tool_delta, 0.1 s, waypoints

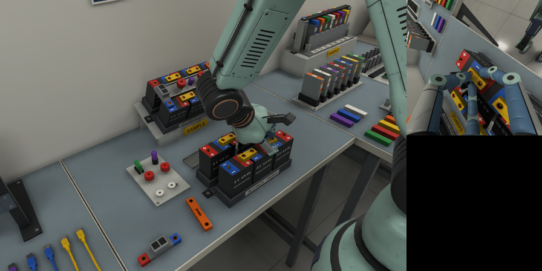R 158 463 569, 52 75 39, -55 65 -52, 21, tips 0 -14 143, 21 7 145, -18 6 145. Base. Camera 584, -1 62 79, 100 1 0

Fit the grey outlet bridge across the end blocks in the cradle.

R503491468500500501516t500489503i504506501m494506501 B500500500
